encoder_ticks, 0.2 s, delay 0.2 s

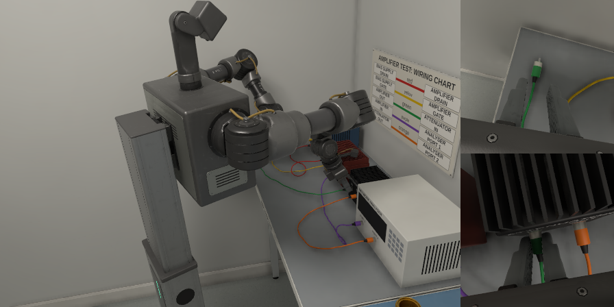R joints 88 -3 -123 82 -66 -23 19, 584 -69 56, 42 -16 -89, -36 -93 0, 13. L joints 96 22 -142 110 -75 -24 72, 477 393 76, 19 56 -81, 95 -32 0, 26. Torso joints 839. Base. Camera -294 -930 836, 38 81 -45, 88 -47 -11
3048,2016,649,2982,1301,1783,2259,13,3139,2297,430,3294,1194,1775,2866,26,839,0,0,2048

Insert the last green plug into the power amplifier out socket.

3046,2015,650,2980,1302,1787,2257,0,3121,2312,423,3263,1216,1758,2830,26,839,0,0,2048
